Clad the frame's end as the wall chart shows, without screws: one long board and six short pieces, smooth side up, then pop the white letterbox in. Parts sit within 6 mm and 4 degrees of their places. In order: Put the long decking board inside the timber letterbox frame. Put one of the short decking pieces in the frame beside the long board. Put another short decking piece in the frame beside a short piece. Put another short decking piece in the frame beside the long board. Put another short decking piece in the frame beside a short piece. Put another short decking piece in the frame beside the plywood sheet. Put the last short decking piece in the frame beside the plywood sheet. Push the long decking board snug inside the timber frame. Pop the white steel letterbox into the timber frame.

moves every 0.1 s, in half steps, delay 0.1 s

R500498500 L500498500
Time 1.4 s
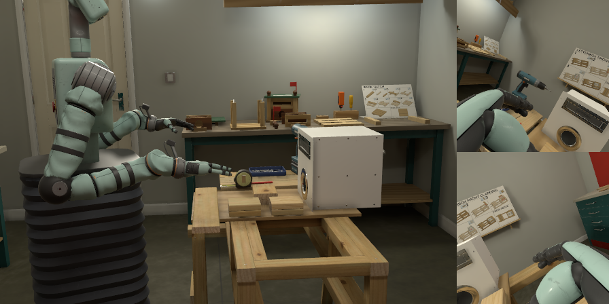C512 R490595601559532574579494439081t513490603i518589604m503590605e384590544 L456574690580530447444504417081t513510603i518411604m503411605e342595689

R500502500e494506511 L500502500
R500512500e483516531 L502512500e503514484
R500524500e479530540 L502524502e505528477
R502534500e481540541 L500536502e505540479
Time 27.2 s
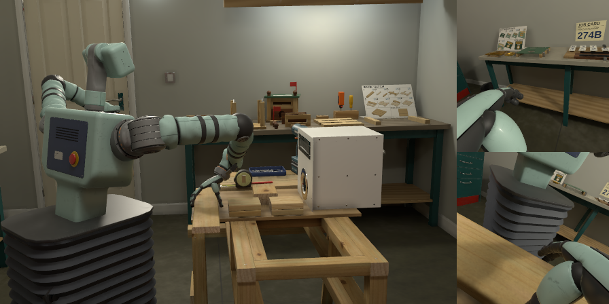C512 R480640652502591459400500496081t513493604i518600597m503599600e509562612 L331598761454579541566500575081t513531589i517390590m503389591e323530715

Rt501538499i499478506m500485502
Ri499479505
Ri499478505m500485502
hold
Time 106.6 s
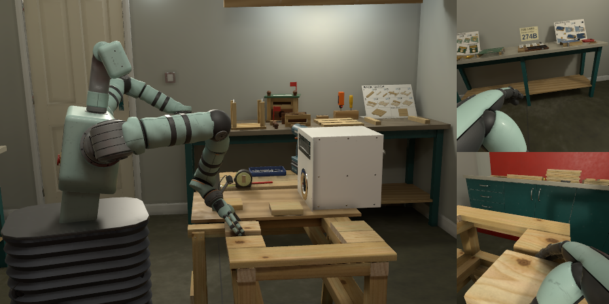C512 R508643599565576499501499400081t511495604i517593601m505593604e490556579 L419598760481579559595500531081t513531589i517390590m503389591e389530724

R498498498
hold
Rt502527502i499485504m500485502
Rt500509502i500495502m500495501
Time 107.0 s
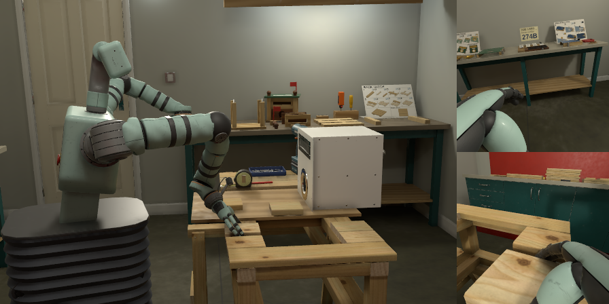C512 R508644599565576500501499400081t512495604i517593601m504593604e490557579 L418597760481579559595500531081t513531589i517390590m503389591e389530724

Rt500499500i500501500m500501500
Ri500501499m500501499
Rt499500500i500502498m500502498
Rt500499500i500502498m500502498
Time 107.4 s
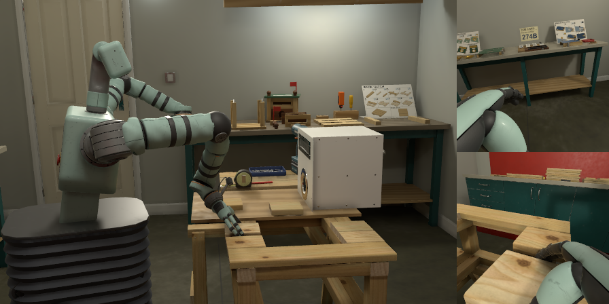C512 R508644599565576500501499400081t512492604i517595600m504595603e491557579 L418598760481579559595500531081t513531589i517390590m503389591e389530724

Rt500498499i500504497m500504497
Rt500498499i500503498m500503498
R498498498498500500500i500501500m500501500
R499496496492500498500t501494497m500498501
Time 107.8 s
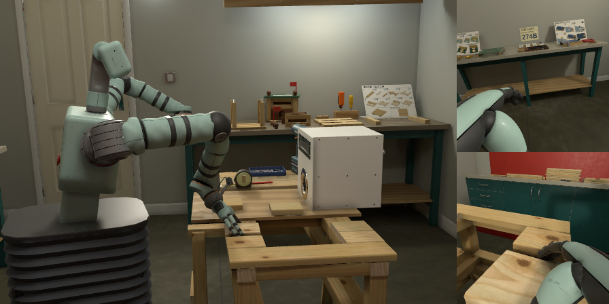C512 R508644599565576500501499400081t511490603i517599597m504598600e491557579 L418598760481579559595500531081t513531589i517390590m503389591e389530724

R501492496488500499500t501494497
R500492498484500499500i500498502m499498501e489506522
R499492496480500498500e489510522
R499492496480500500500i500497503e486506526
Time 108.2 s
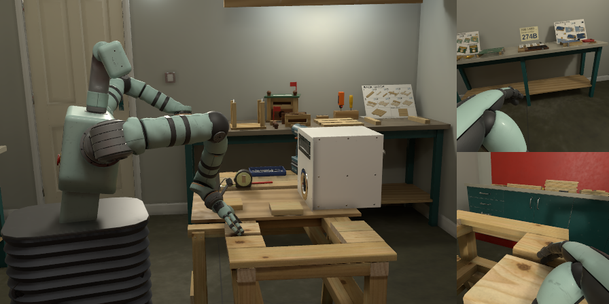C512 R508643599566575492501488401081t513485600i517598599m504596602e489557583 L418598760481579559595500531081t513531589i517390590m503389591e389530724

R499492494482500500500
R499492485486500499500
R499494475492500498500
R501498469
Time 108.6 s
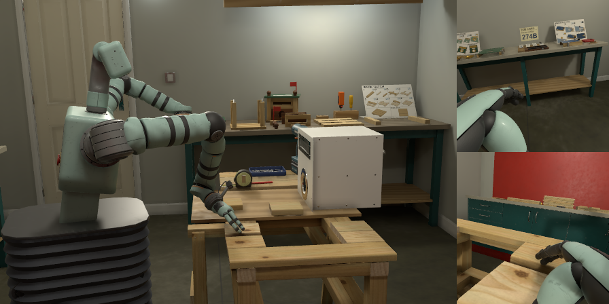C512 R508642596566573482501476403081t513484600i517595601m503596602e486557587 L418598760481579559595500531081t513531589i517390590m503389591e389530724

R501500469
R500498480
hold
hold
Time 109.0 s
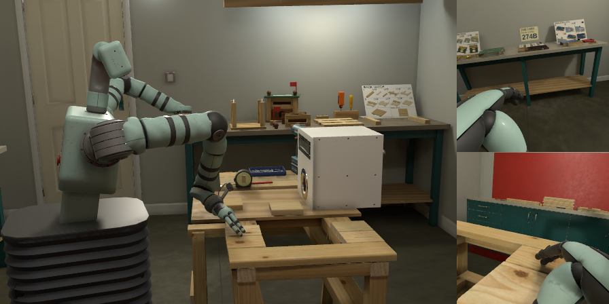C512 R509642591566573482501476403081t513483600i517595601m503596602e488557585 L419597760481579559595500531081t513531589i517390590m503389591e389530724

hold
hold
R497480503498500500500t500498499i501502498m500502498
R496458509498498500500
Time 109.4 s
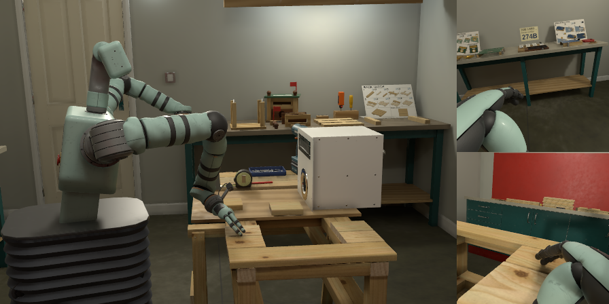C512 R509641592566573482501475403081t513483600i517595601m503596602e488557585 L418598760481579559595500531081t513531589i517390590m503389591e389530724

R496434509t500498499
R494418509
R485410521504500501500
R477414538508500502500i500501500
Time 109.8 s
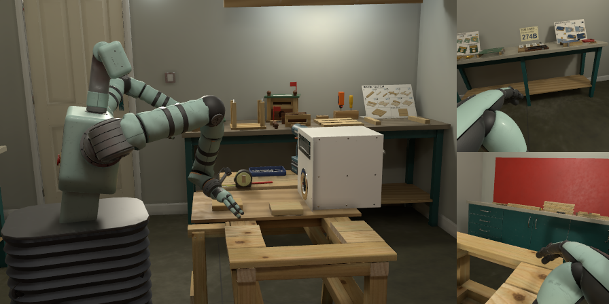C512 R508626595566573483502475403081t513481599i518597600m503598600e486545585 L418598760481579559595500531081t513531589i517390590m503389591e389530724

R464436560512500501500e479460514
R454456578516498501500e478482524
R452458582518498502500
R452452578518498502500
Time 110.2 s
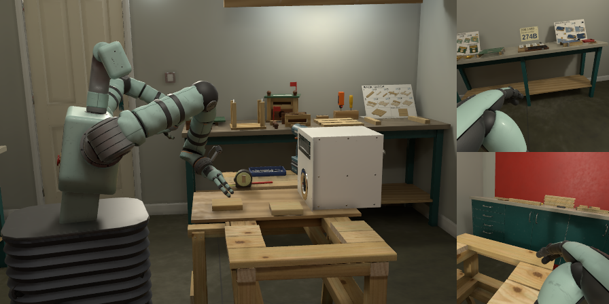C512 R499613610565575491503485401081t513481599i518598600m503598600e481535587 L418598760481579559595500531081t513531589i517390590m503389591e389530724

R456448570518498502500
R462446563516498501500
R472456545510498500500
R481472529506498501500
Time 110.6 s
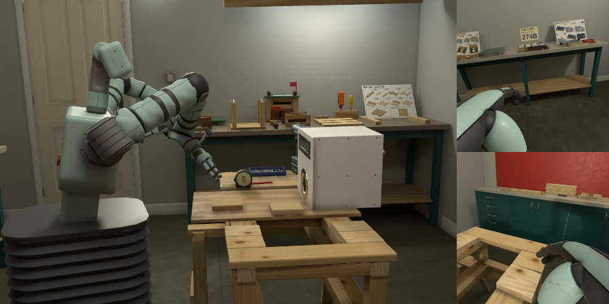C512 R490602626565576501505498400081t513481599i518598600m503598600e473527593 L418598760481579559595500531081t513531589i517390590m503389591e389530724

R491484514504500501500
hold
hold
hold
Re508512500
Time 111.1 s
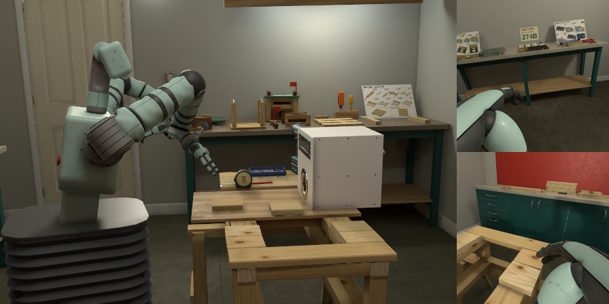C512 R489600628564577502505499400081t513481599i518598600m503598600e472527594 L419598760481579559595500531081t513531589i517390590m503389591e389530724

Re520524494
Re524530491
Re522530493
hold
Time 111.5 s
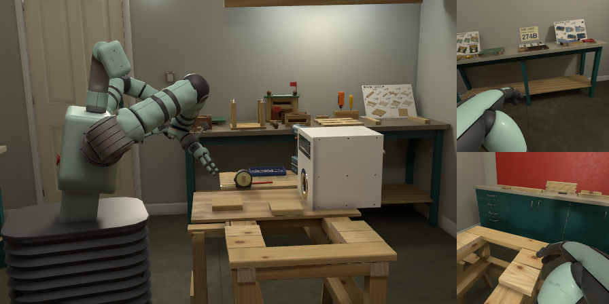C512 R488600628564577502504499400081t513481599i518598600m503598600e476530592 L418598760481579559595500531081t513531589i517390590m503389591e389530724

hold
hold
B499501500
B493507500
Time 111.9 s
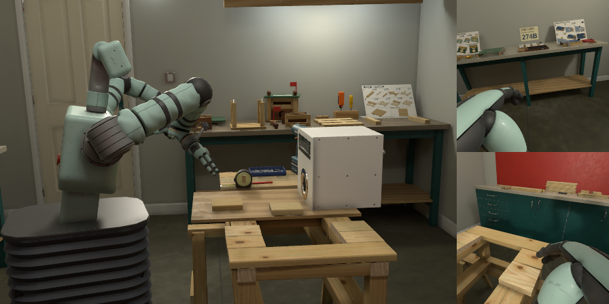C512 R488600628564577502504499400081t513481599i518598600m503598600e477532592 L418598760481579559595500531081t513531589i517390590m503389591e389530724

B482517500
B471526500
B464532500
B463535501
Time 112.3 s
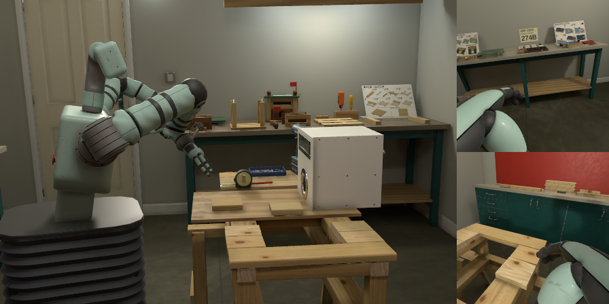C512 R481601632564577503505500400081t513481599i518598600m503598600e468532596 L411597764480578559595501531081t513531589i517390590m503389591e379530729

B466533501
B472525500
B483515500
B496506500
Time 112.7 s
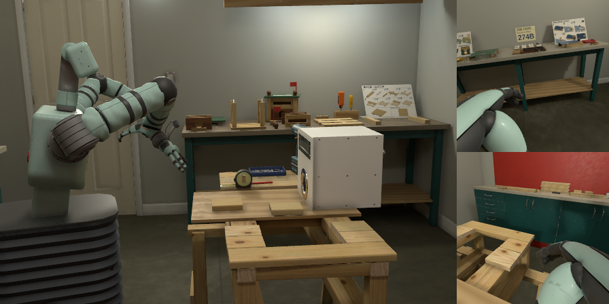C512 R460600642565576502505499400081t513481599i518598600m503598600e450532605 L390598774481579558595500531081t513531589i517390590m503389591e362530737

B511502500
B526503500
B539504500
B548506501
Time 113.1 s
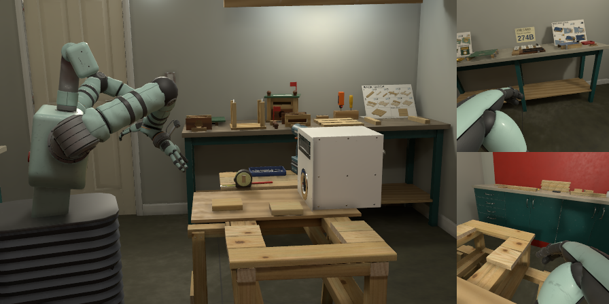C512 R464599643565576503505500400081t513481599i518598600m503598600e453532608 L393596775481578559595499531081t513531589i517390590m503389591e365530740

B553507501
B553506500
B548505500
B539505500
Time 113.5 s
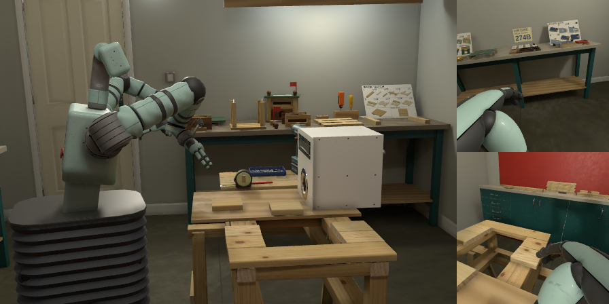C512 R485601655564577502505499400081t513481599i518598600m503598600e473532617 L415598786480579558595501532081t513531589i517390590m503389591e385530749

B526504500
B512501500
hold
hold
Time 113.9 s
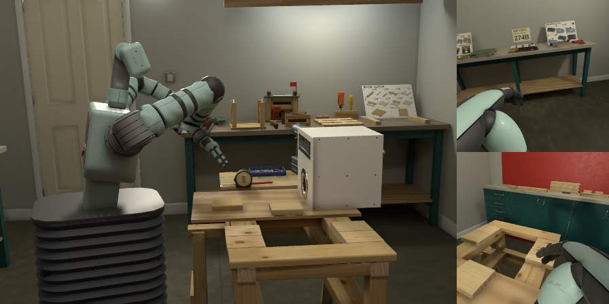C512 R496600660564577502505499400081t513481599i518598600m503598600e484532623 L426598791480579558595500532081t513531589i517390590m503389591e394530755

hold
hold
hold
hold
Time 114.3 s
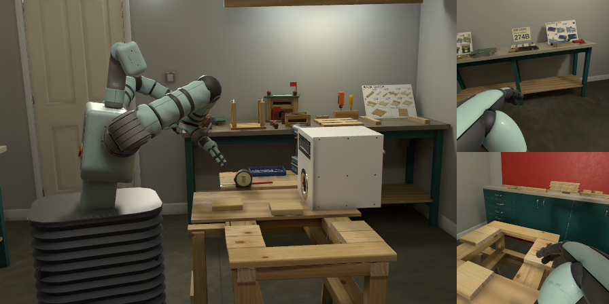C512 R495600659564576503505499400081t513481599i518598600m503598600e484532622 L425597790481579559595500532081t513531589i517390590m503389591e396530754

hold
hold
hold
R500476498
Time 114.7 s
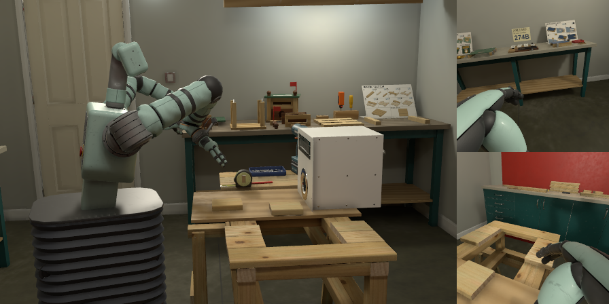C512 R495600659564576503505499400081t513481599i518598600m503598600e484532622 L425597790481579559595500532081t513531589i517390590m503389591e395530755

R500466498
R498504498
R500554498502500500500
R500584498
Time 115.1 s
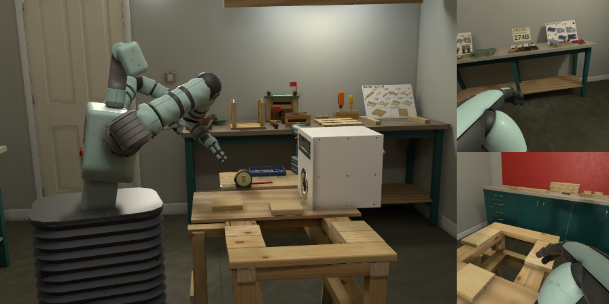C512 R495598659564577503505499400081t513481599i518598600m503598600e484530622 L425597790480579559595500532081t513531589i517390590m503389591e395530754

R501596496
R499596496e511582515
R497586497e508580512
R497564497
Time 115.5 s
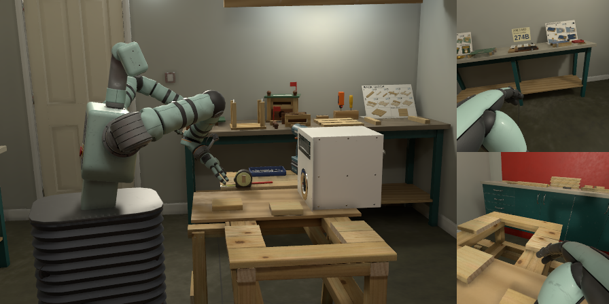C512 R496619659564577503505500400081t513481599i518598600m503598600e486547626 L425598791480579558595500532081t513531589i517390590m503389591e395530754

R498542498
R498520498
hold
hold
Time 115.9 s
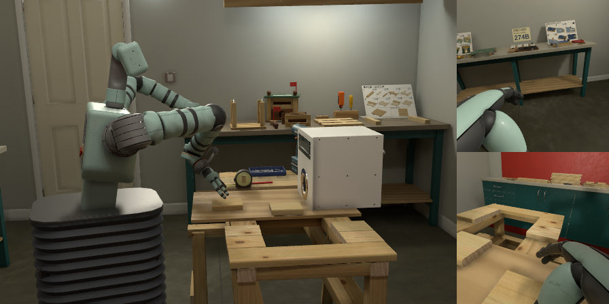C512 R496629659564577503505500400081t513481599i518598600m503598600e487556627 L425598790481579559595500532081t513531589i517390590m503389591e395530755

hold
R498512498
R498530498
R498540498
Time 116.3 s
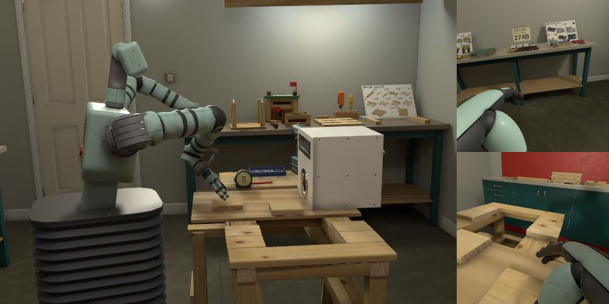C512 R496632659564577503505500400081t513481599i518598600m503598600e487557627 L425598790480579559595500532081t513531589i517390590m503389591e395530754

R498542500
R497534505
R498524510
R499512506
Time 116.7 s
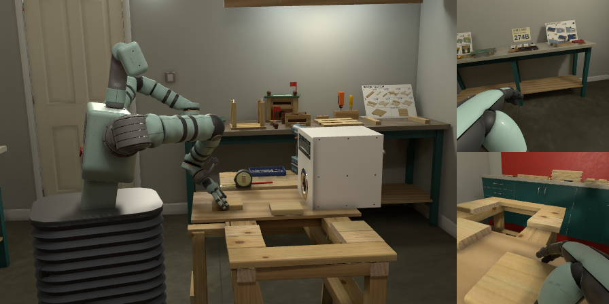C512 R496641660564577503505500400081t513481599i518598600m503598600e485564629 L425598790480579559595500532081t513531589i517390590m503389591e395530754

hold
hold
Rt500502501i499497501m500498501
Rt500505503m500496503
Ri500498501
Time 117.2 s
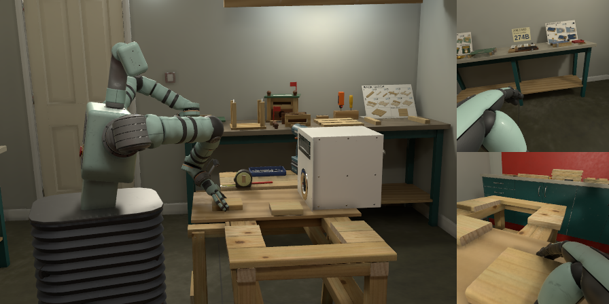C512 R496642661564577503505500400081t513482599i518597600m503597601e484566630 L425597790480579559595500532081t513531589i517390590m503389591e395530754

Rm500496503
Rt500502501m500494503
Rt500505502m499493503
Rm499493502
Rm499492502
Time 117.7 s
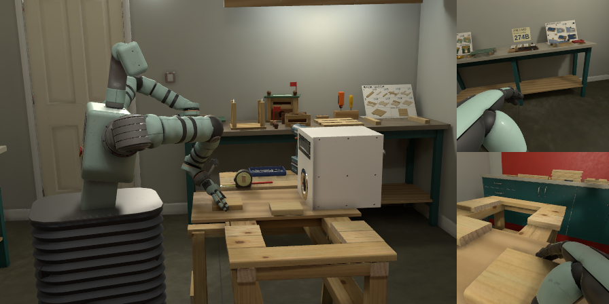C512 R496641661564577503505500400081t512487602i518596600m505595603e484566630 L425597790480579559595500532081t513531589i517390590m503389591e395530754

Rt500503502
Rm499498500
Rt500505501i500495502m499496501
Rt500522503i499486504m499490501
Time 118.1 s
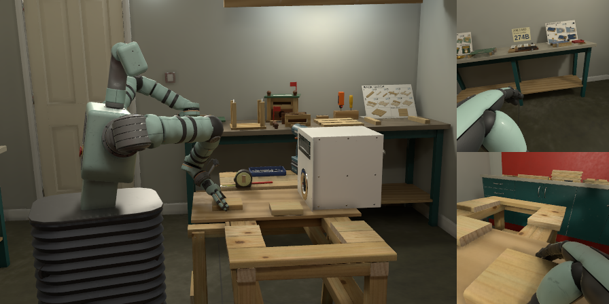C512 R496641661564577503505499400081t513488603i518596600m505594604e484566630 L425598790480579559595500532081t513531589i517390590m503389591e395530754

Rt501537503i499477506m499484502
Rt500540501i499474505m499482502
Rt500535499i499474505m499481502
hold
hold
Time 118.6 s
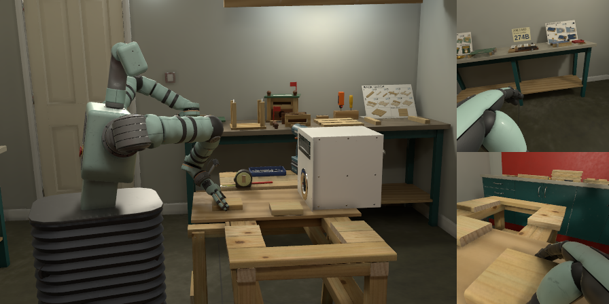C512 R496641661564577503505500400081t513496604i518593601m505593604e484566630 L425597790480579559595500532081t513531589i517390590m503389591e395530754

R500488498
R501474496
R504458482
R508450463504500499500
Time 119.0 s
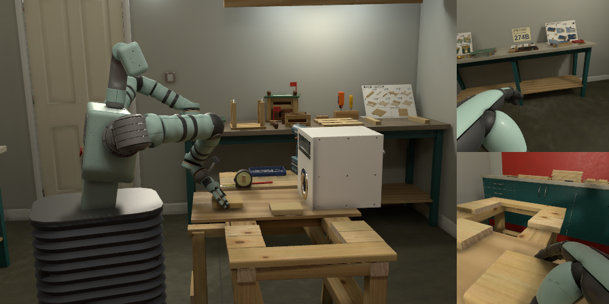C512 R496638660564577503505500400081t512494604i518592602m504592604e485563629 L425598791480579558595500532081t513531589i517390590m503389591e395530754

R516458436506500499500
R523472411510502500500t501537499i500477504m501483501
R527486395512502501500
R529496396512502501500e540474412
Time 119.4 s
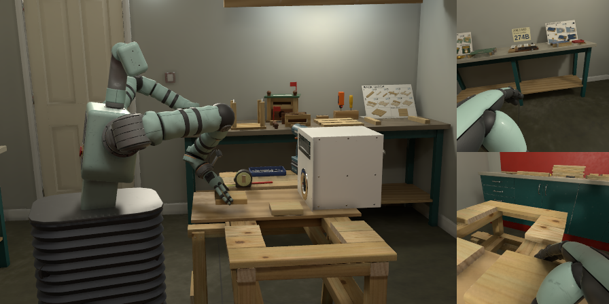C512 R500631645564576508505507400081t512494604i518592602m504592604e494554617 L425597790480579558595500532081t513531589i517390590m503389591e395530754

R528506402510502500500e530476420
R522512411508502500500
R514514434506502501500
R509512457
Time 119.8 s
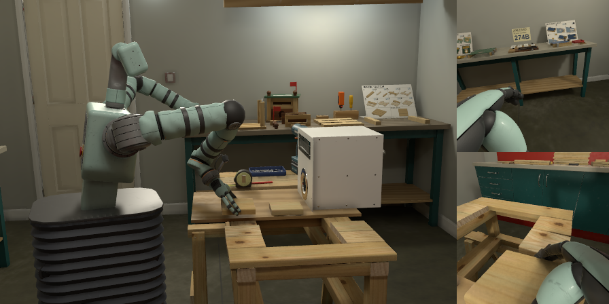C512 R506633625564576514505515401081t512495604i518593602m504592604e501550598 L425597790480579558595500532081t513531589i517390590m503389591e395530755

R505506477
hold
hold
hold
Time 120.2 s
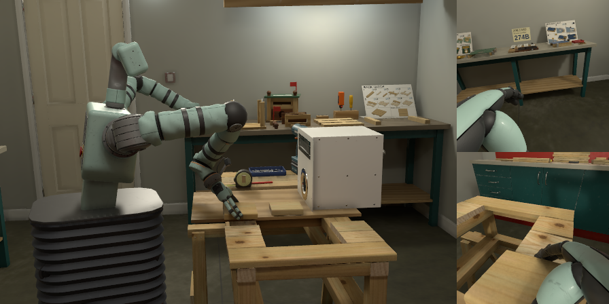C512 R507634622564576514504515401081t512495604i518593602m504592604e503551593 L425598791480579559595500532081t513531589i517390590m503389591e395530755

R498498498
hold
hold
R498498498
hold
Rt502536500i498477504
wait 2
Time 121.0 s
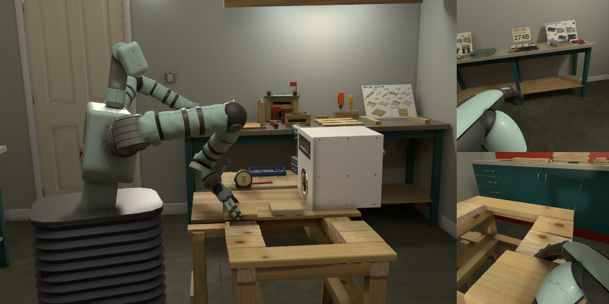C512 R507635622564576514504515401081t512495604i518593602m504592604e503551593 L425598790480579559595500532081t513531589i517390590m503389591e395530755

R500514500498502500500
R500528500498504500500
R498530498498504500500
R498526498
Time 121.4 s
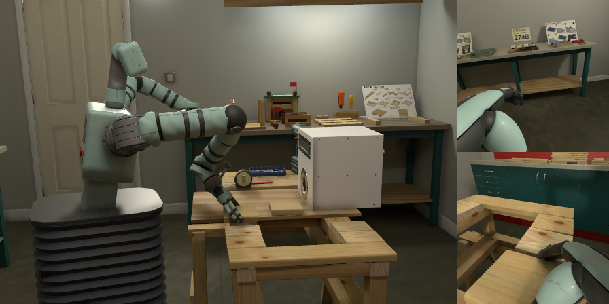C512 R507638622564576512502514401081t512494604i518593602m504592604e503554595 L425598790480579559595500532081t513531589i517390590m503389591e395530755

R498514498
hold
hold
hold
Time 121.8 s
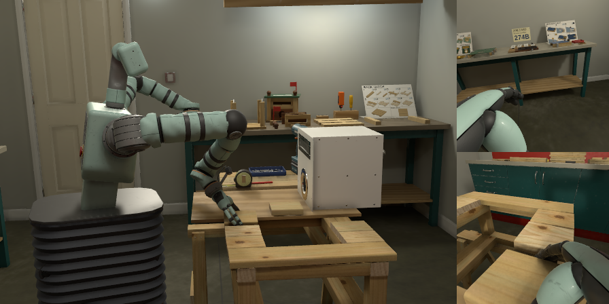C512 R507642622564576511502513401081t512494604i517593602m504592604e503557596 L425597790480579559595500532081t513531589i517390590m503389591e395530755

hold
R498498498t501527502i499483504m501486502
Rt500509502i500494502m500495501
Rt500499500i500501500m500501500
Ri500502499m500502499
Rt501500500m500502498
Rt500499500i500502498m500502498
Rt500495499i500505496m500505497
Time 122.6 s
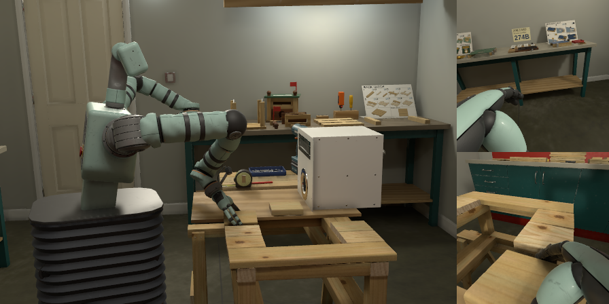C512 R507642622564576511502513401081t512492603i518595601m504594603e503557596 L425598790480579559595500532081t513531589i517390590m503389591e395530755

Rt500491496i500506496m500504498
Rt500494497i500504498m500501499
R498496498494500499500i500501500m500498501
R498496498488500499500i500498502m500497501
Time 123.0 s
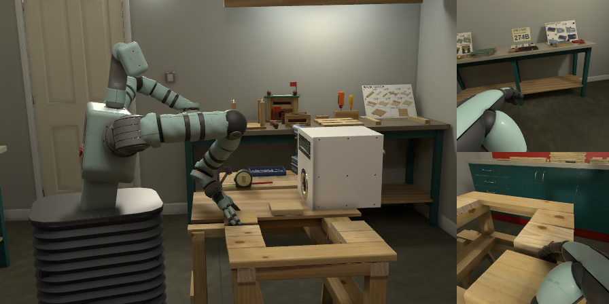C512 R507642622564576511502513401081t512485601i518600597m504598601e503557596 L425598790480579559595500532081t513531589i517390590m503389591e395530755

R498496498486500499500i500496503
R498494498484500499500i500496503
R498494498484500501500t501500500i500496503
R501496496484500501500
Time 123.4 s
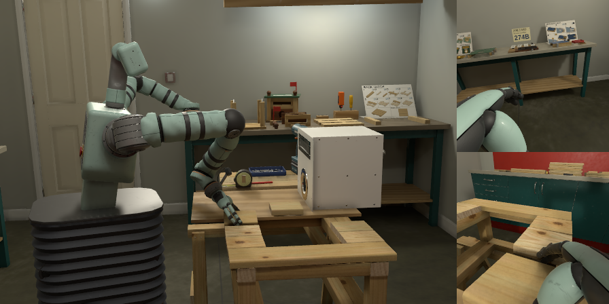C512 R507641621565576503502503400081t512483600i518597600m504596602e501557601 L425598791480579559595500532081t513531589i517390590m503389591e395530755

R499496496482500498500i500498501
R498494498482500498500
R499494496484500501500
R499496494485500501500
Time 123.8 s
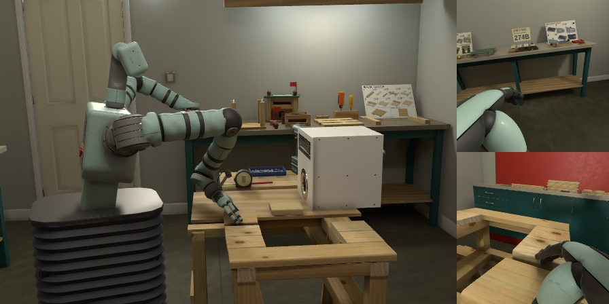C512 R507641621565576493502489401081t513484600i518594601m504596602e499557607 L425597790480579559595500532081t513531589i517390590m503389591e395530755

R499498484
R500498471496500499500
R501500467t499501500
R500500473
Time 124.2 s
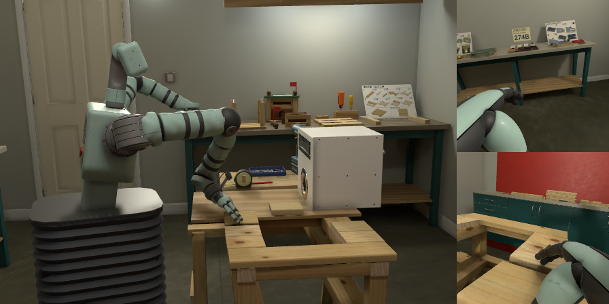C512 R508641617565575487502482402081t514483600i518594601m504596602e498557608 L425598791480579558595500532081t513531589i517390590m503389591e395530755

R498498483
R500498492
Rt497502501
hold
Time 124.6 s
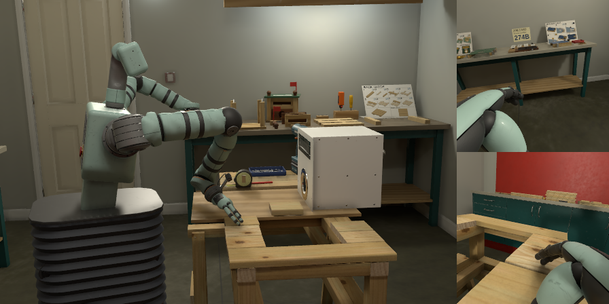C512 R508641614565575487502482402081t514483600i518594601m504596602e499556606 L425598791480579559595500532081t513531589i517390590m503389591e395530755

R498498498t497499499i500503498m499503499
R499486504
R500472510t496498498
R498454508t500498499
R498440502t501499500
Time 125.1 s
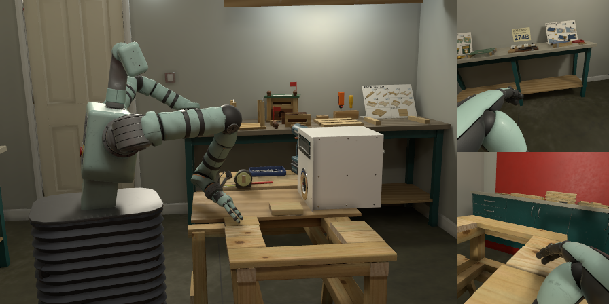C512 R508638615565575487502482402081t511482599i518597600m503598601e499554607 L425597790480579559595500532081t513531589i517390590m503389591e395530755

R498432500e497448485
R498434498t501500500
R500448498
R500464498
